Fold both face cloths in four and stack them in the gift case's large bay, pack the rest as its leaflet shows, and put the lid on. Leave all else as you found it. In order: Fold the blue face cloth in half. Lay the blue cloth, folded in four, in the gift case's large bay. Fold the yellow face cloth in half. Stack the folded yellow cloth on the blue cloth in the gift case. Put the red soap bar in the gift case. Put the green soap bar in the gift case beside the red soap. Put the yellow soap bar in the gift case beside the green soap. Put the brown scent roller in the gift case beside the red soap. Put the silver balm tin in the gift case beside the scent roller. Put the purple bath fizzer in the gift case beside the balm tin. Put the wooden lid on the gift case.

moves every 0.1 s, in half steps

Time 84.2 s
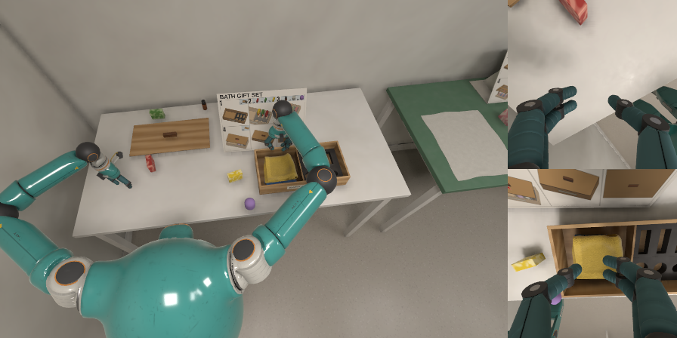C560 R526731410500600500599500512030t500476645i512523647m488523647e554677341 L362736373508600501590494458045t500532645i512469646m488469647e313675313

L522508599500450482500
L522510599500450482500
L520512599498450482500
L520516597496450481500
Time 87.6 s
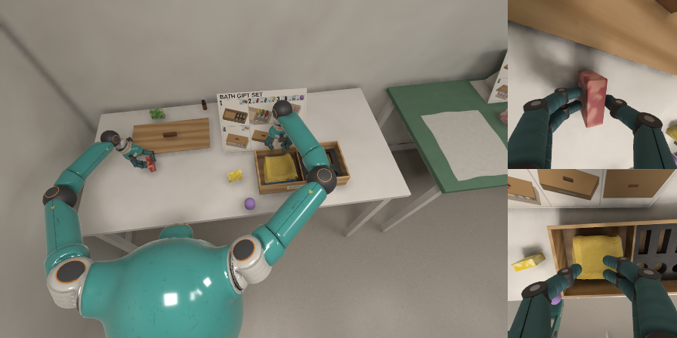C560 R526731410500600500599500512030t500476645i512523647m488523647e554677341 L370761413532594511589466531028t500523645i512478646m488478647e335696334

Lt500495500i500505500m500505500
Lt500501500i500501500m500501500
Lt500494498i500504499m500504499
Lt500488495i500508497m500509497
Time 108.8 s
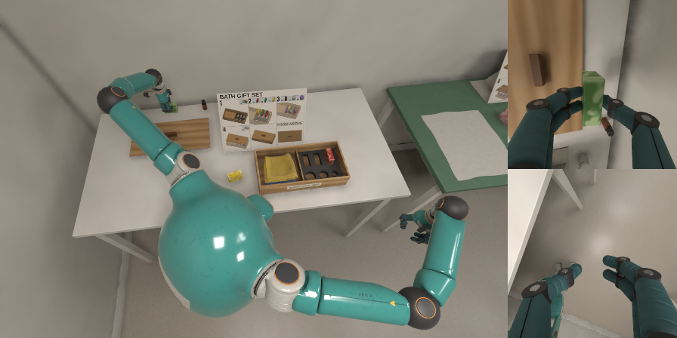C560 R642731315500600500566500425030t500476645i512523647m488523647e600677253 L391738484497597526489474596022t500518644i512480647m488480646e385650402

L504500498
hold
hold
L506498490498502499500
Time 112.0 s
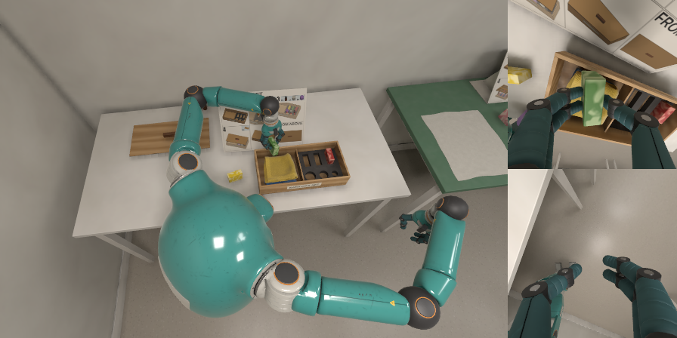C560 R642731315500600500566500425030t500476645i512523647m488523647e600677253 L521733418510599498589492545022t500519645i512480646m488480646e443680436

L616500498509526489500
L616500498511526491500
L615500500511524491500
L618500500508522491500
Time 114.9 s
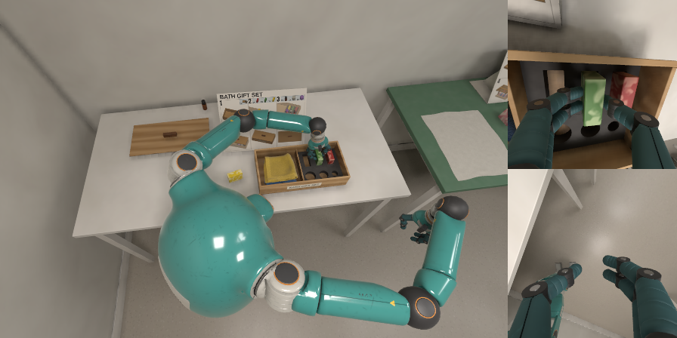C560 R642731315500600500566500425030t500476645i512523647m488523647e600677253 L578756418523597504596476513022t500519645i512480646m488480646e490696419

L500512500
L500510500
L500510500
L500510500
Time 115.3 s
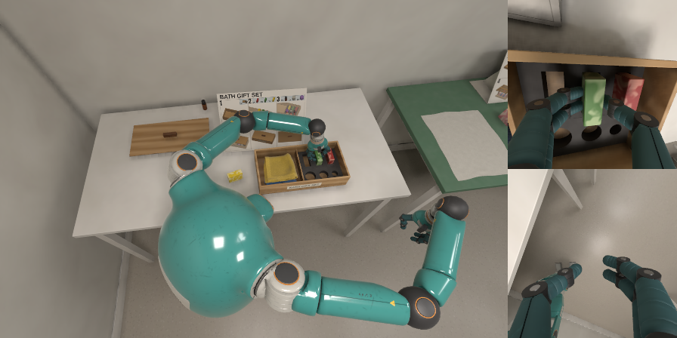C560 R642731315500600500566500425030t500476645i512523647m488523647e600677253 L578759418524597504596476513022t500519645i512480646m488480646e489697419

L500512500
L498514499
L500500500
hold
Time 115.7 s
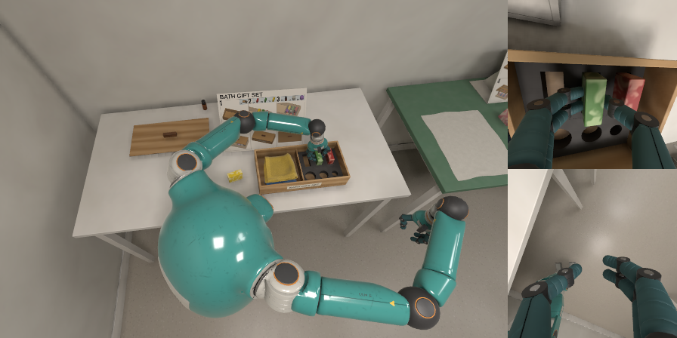C560 R642731315500600500566500425030t500476645i512523647m488523647e600677253 L578759418523597504596476513022t500520645i512481646m488481646e490698419

L500500500
R500496500
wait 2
Lt500487495i500510496m500509497
Lt500495498i500504499m500504499
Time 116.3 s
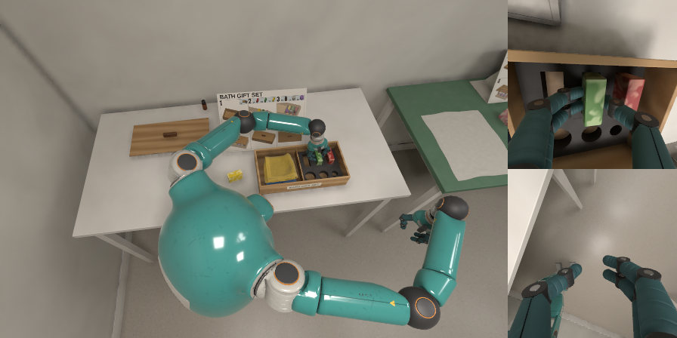C560 R642731315500600500566500425030t500476645i512523647m488523647e600677253 L578759418523597504596476513023t500521645i512481646m488480646e490697419

Lt500501500i500499500m500499500
Lt500502500i500498500m500498500
Lt500502500i500497500m500497500
Li500498500
Li500499500m500499500
hold
Lm500501500
Lt500501500m500501500
Lm500499500
Li500499500
L500488500
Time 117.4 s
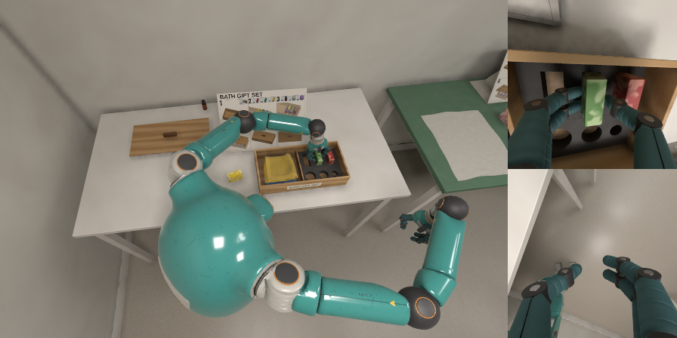C560 R642731315500600500566500425030t500476645i512523647m488523647e600677253 L578759418523597504596476513029t500524646i512478646m488477646e490697419

L497472500
L487452499500504500500
L474438496500508503500
L451434492502518507500
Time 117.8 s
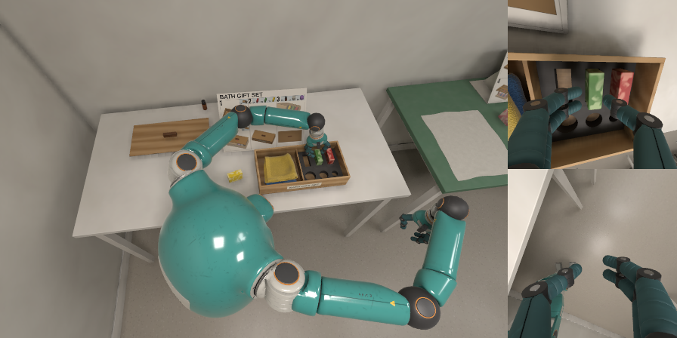C560 R642731315500600500566500425030t500476645i512523647m488523647e600677253 L574748417522597504597477508030t500524646i512477646m488477646e487693422

L427440486503528508500
L404456482504538511500
L386476475502546515500
L378492472503550518500
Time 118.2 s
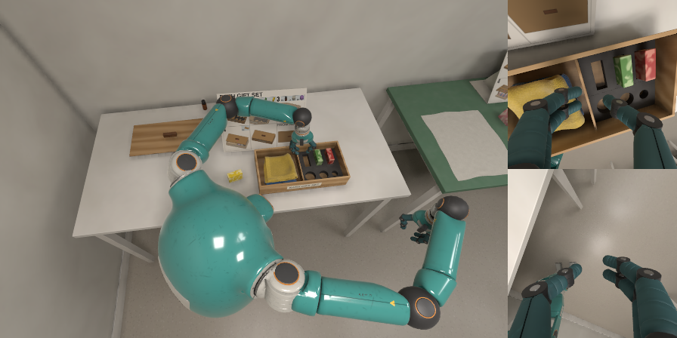C560 R642731315500600500566500425030t500476645i512523647m488523647e600677253 L552740413515599502597486479030t500524646i512477646m488477646e474687430

L378498470501552517500
L376502468500552516500
L376502468500552516500
L375502467497552516500
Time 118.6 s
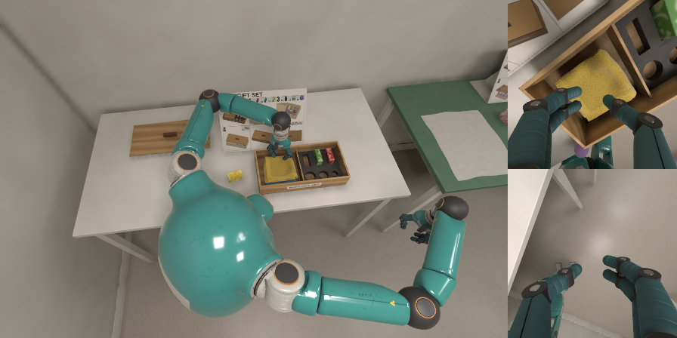C560 R642731315500600500566500425030t500476645i512523647m488523647e600677253 L529740407505600500585495448030t500524646i512477646m488477646e457684435

L375502467494554516500
L375504470494554516500
L375504470492552515500
L382508471491548513500
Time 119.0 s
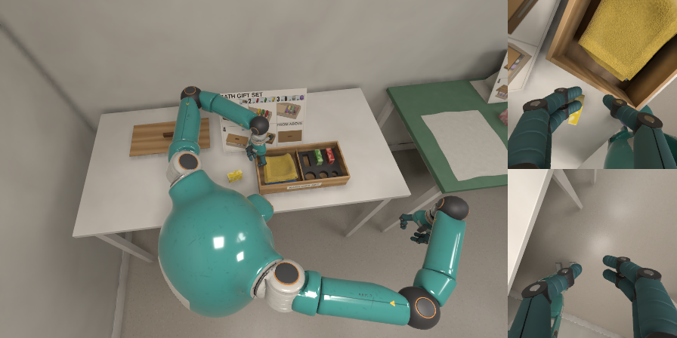C560 R642731315500600500566500425030t500476645i512523647m488523647e600677253 L499741399493600496556501417030t500524646i512477646m488477646e439681436

L389512475492542512500
L408514483494534510500e434480490
L431512487493524508500
L458508493496512505500
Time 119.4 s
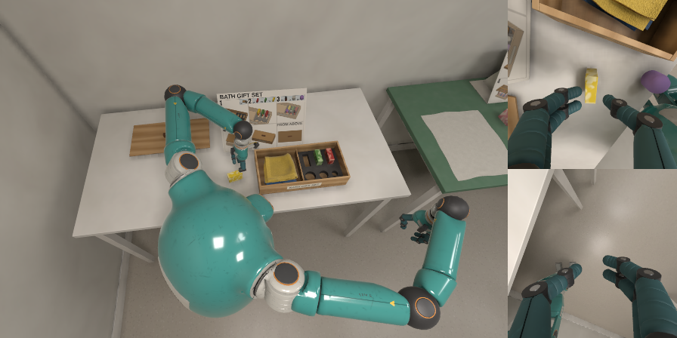C560 R642730315500600500566500425030t500476645i512523647m488523647e600677253 L481743395486599494536500407030t500524646i512477646m488477646e425677434

L481506497
L494502500
hold
hold
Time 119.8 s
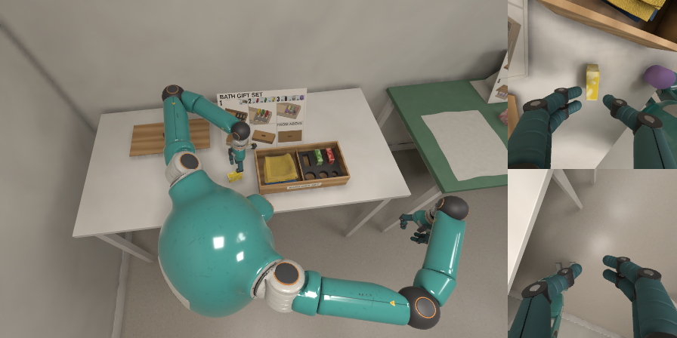C560 R642731315500600500566500425030t500476645i512523647m488523647e600677253 L479744395485599494536500407030t500524646i512477646m488477646e423677434

L500504500t500503500i500497501m500498501
L498510499t500508500i500492501m500492501
L494516498i500492500
L491522495m500494500
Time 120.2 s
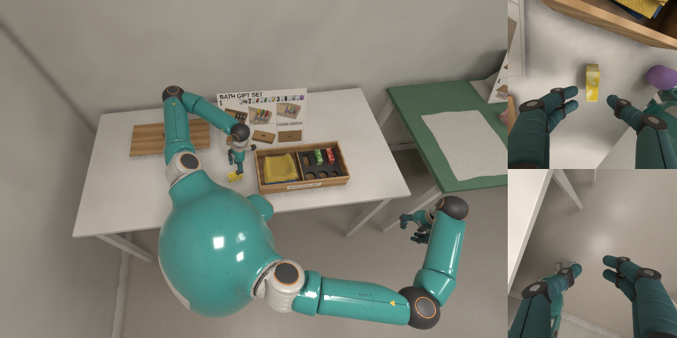C560 R642731315500600500566500425030t500476645i512523647m488523647e600677253 L478746395485599494536500407043t500531646i512470647m488470647e422678434

L490528496e490536499
L491532495i500499500e487572497
L493532496e488566495
L494532498
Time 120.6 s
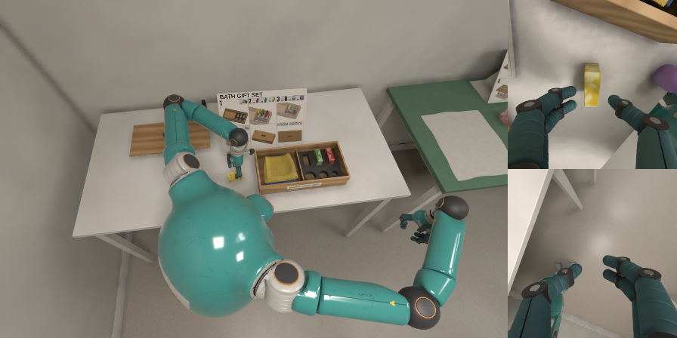C560 R642730315500600500566500425030t500476645i512523647m488523647e600677253 L477753394485599494536500407046t500532646i512469647m488469647e420689433

L498532499
L500530500
L500522500
L498514499
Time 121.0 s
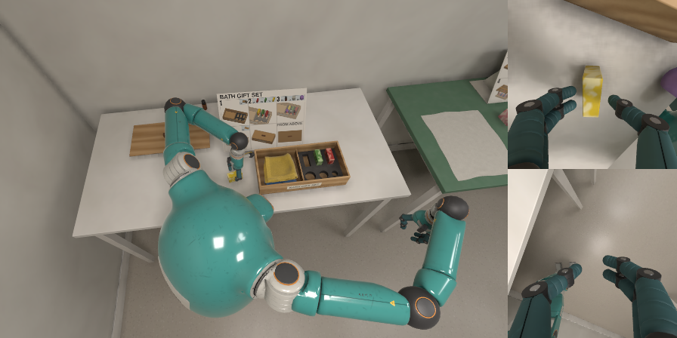C560 R642731315500600500566500425030t500476645i512523647m488523647e600677253 L477758394485599494536500407046t500532646i512469647m488469647e420693433

L500508500
hold
L500500500
hold
Lt500495500i500504500m500505500
Li500505500m500506500
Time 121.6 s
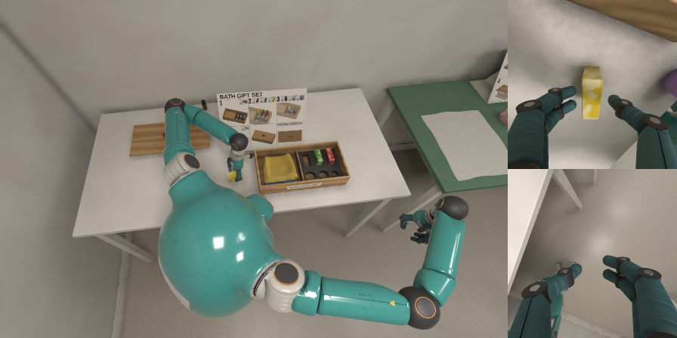C560 R642731315500600500566500425030t500476645i512523647m488523647e600677253 L477759394485599494536500407045t500531646i512469647m488469647e420693433

Lt500495500i500505500
Lt500495500i500505500m500506500
Lt500495500i500505500m500506500
Lt500495500i500505500m500506500
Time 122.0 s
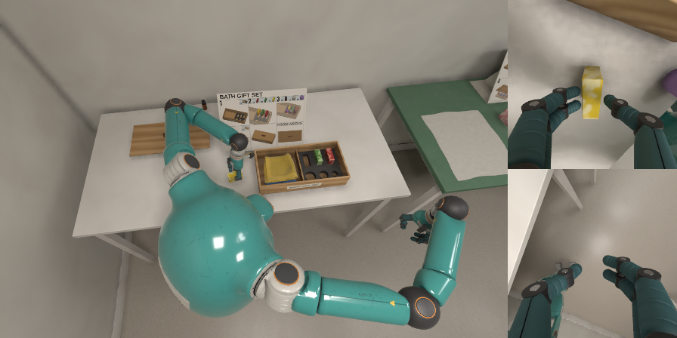C560 R642731315500600500566500425030t500476645i512523647m488523647e600677253 L477759394485599494536500407031t500524646i512475647m488477647e420693433

Lt500495500i500505500m500506500
Lt500495500i500505500m500506500
Lt500495500i500505500m500503500
Lt500499499i500501500m500502499
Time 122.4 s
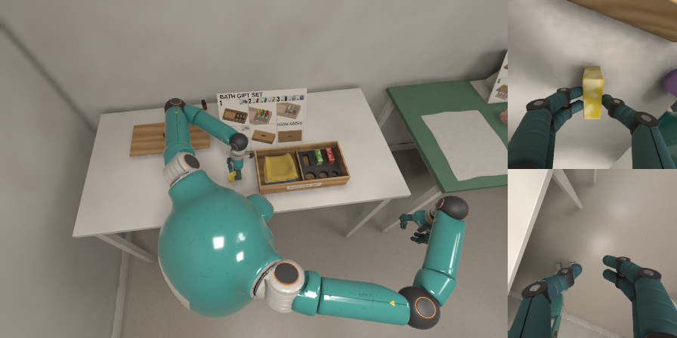C560 R642731315500600500566500425030t500476645i512523647m488523647e600677253 L477759394485599494536500407023t500521646i512480647m488481648e420693433

Lt500493497i500504498m500507497
Lt500487495i500509497m500511496
Lt500482493i500512496m500514495
hold
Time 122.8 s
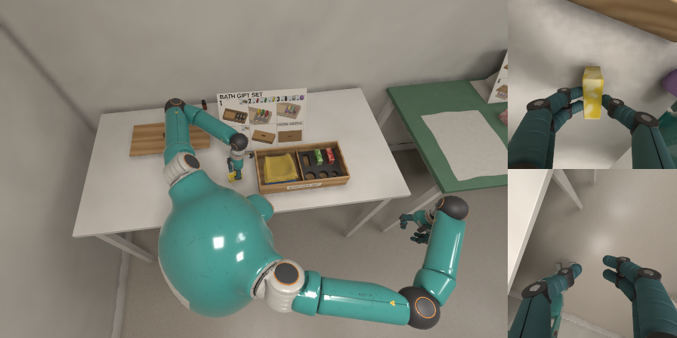C560 R642731315500600500566500425030t500476645i512523647m488523647e600677253 L477759394485599494536500407021t500519645i512481646m488482647e420693433

hold
L503486500t500484494i500512496
L507468501500498500500
L516446503500492503500
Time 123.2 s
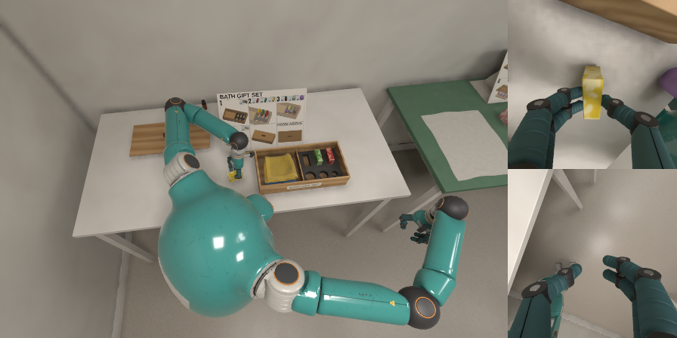C560 R642731315500600500566500425030t500476645i512523647m488523647e600677253 L477756394485599494536500407021t500519645i512481646m488482647e420692433

L529428504502484504500
L544416507502474507500
L559416512502466510500
L579430516502460510500
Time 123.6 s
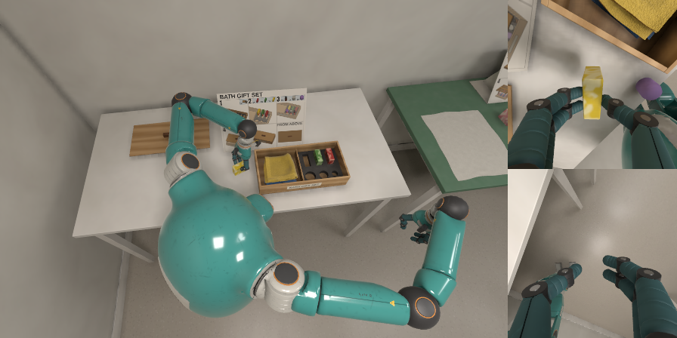C560 R642731315500600500566500425030t500476645i512523647m488523647e600677253 L486739396482598493552503415021t500519645i512481646m488482647e431687435

L593452521502456507500e587474507
L604474527505456504500e585476503
L610486533506454500500
L613496532505454497500
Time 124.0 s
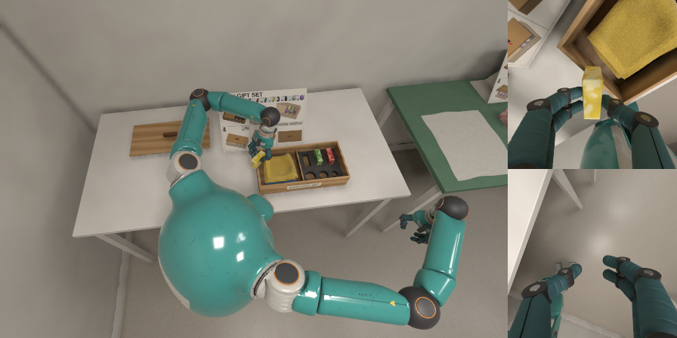C560 R642731315500600500566500425030t500476645i512523647m488523647e600677253 L508732401482598489577507437021t500519645i512481646m488482647e450684436

L613498532505454494500
L615498532504454493500
L615498532504454493500
L615500532504454493500
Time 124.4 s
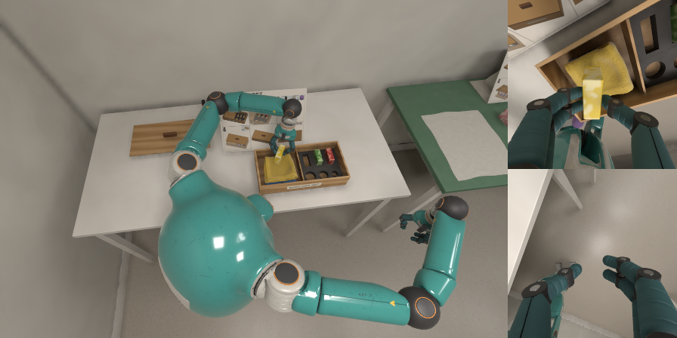C560 R642731315500600500566500425030t500476645i512523647m488523647e600677253 L532731408490598486594505466021t500519645i512481646m488482647e466685433

L614502534502454491500
L605512531501458493500
L594526527500462494500
L577546522501468496500
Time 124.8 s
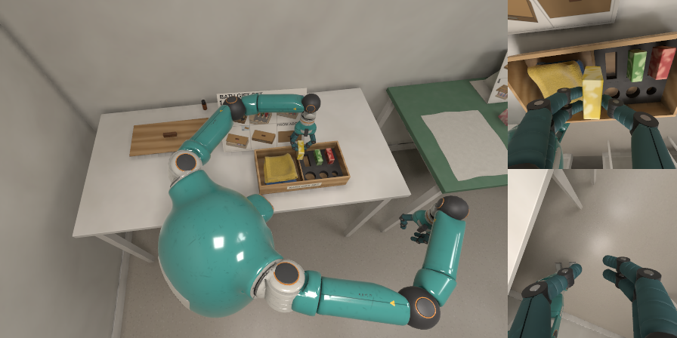C560 R642731315500600500566500425030t500476645i512523647m488523647e600677253 L555733414498599484600501497021t500519645i512481646m488482647e482686426

L558560516501478496500
L536564510501488496500
L517556505501494498500
L507534501
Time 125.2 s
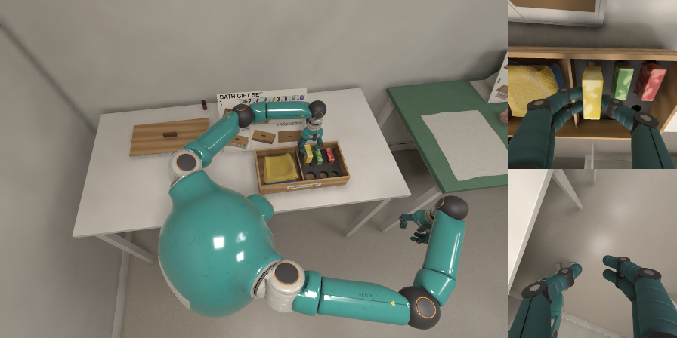C560 R642731315500600500566500425030t500476645i512523647m488523647e600677253 L564746416501599484600500509021t500519645i512481646m488482647e489691421

L503516500
L502506501
hold
hold
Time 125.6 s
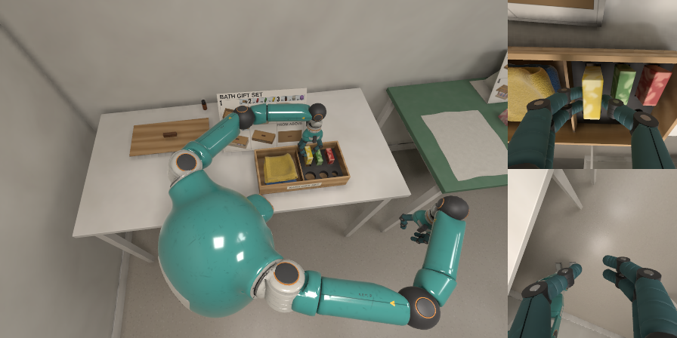C560 R642731315500600500566500425030t500476645i512523647m488523647e600677253 L565748417502599484600500509021t500519645i512481646m488482647e489692420

hold
L500500500
L500502500
L500506500
L501510498
L501512498
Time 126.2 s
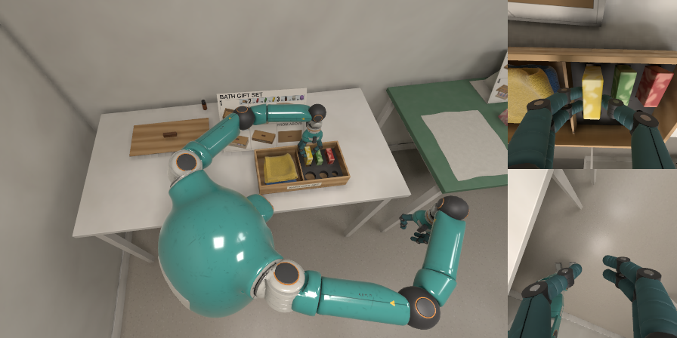C560 R642731315500600500566500425030t500476645i512523647m488523647e600677253 L565749416502599484600500509021t500519645i512481646m488482647e489693420

L501510498
L500510500
L500512500
L500512500
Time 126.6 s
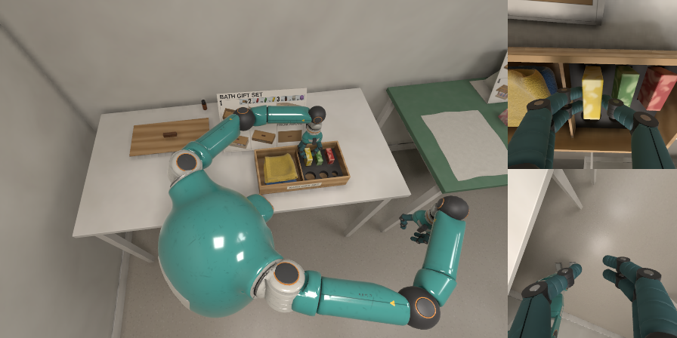C560 R642731315500600500566500425030t500476645i512523647m488523647e600677253 L565752416502599484600500509021t500519645i512481646m488482647e489694420

L500510500
L500510500
L498512499
L500512500
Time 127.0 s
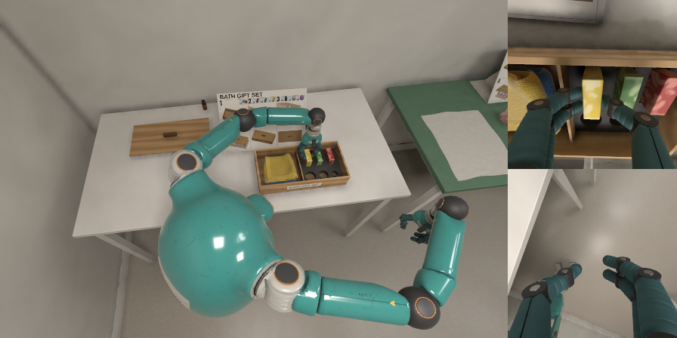C560 R642731315500600500566500425030t500476645i512523647m488523647e600677253 L565754416502599484600500509021t500519645i512481646m488482647e489696420

L500510500
L500510500
L500510500
L500512500
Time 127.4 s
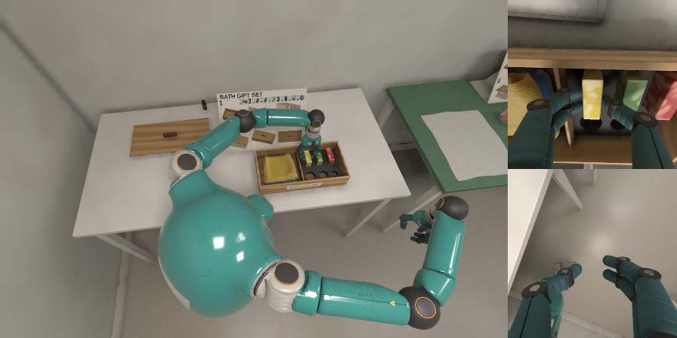C560 R642731315500600500566500425030t500476645i512523647m488523647e600677253 L565757416502599484600500509021t500519645i512481646m488482647e489697419

L500512500
L500512500
L500500500
hold
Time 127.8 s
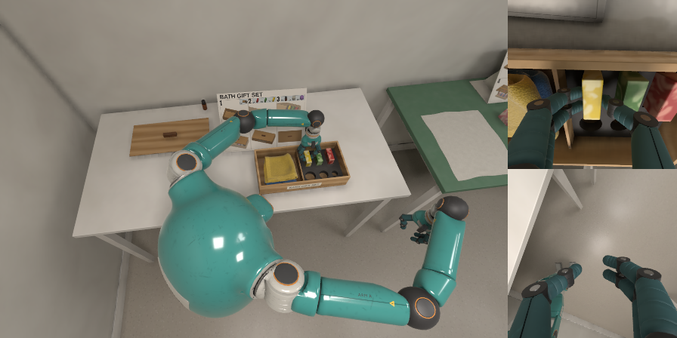C560 R642731315500600500566500425030t500476645i512523647m488523647e600677253 L565757416502599484600500509021t500519645i512481646m488482647e490697419

L500500500
R500496500
hold
hold
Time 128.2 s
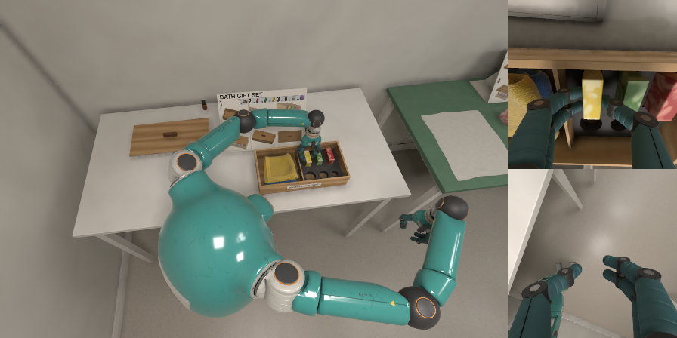C560 R642730315500600500566500425030t500476645i512523647m488523647e600677253 L565757416502599484600500509021t500519645i512481646m488481647e489697419

Lt500490496i500508497m500509497
Lt500498499i500502499m500502499
Lt500501500i500499500m500499500
Lt500502500i500498500m500498500
Lt500503500i500497500m500497500
hold
hold
Lt500501500m500499500
Lt500501500m500499500
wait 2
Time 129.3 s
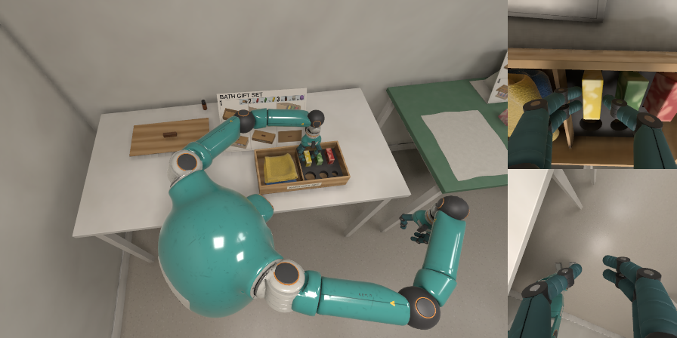C560 R642730315500600500566500425030t500476645i512523647m488523647e600677253 L565757416502599484600500509030t500524645i512477646m488477647e489697419

L497486500
L494470500
L484452500500498500500
L469442496500494503500
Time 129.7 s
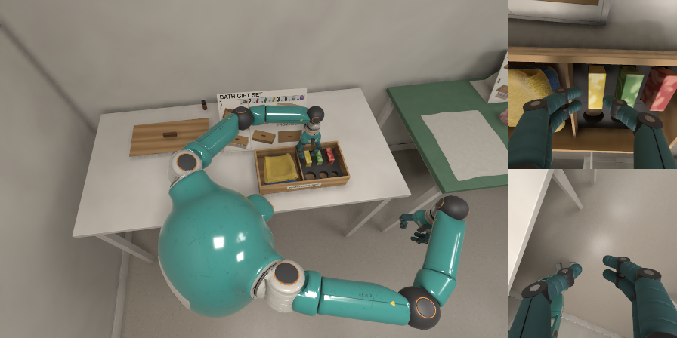C560 R642731315500600500566500425030t500476645i512523647m488523647e600677253 L562750416502599484599500510030t500524645i512477646m488477647e488694421

L445438496500484503500
L419444498502476504500
L398462501502466507500
L387478502502458510500
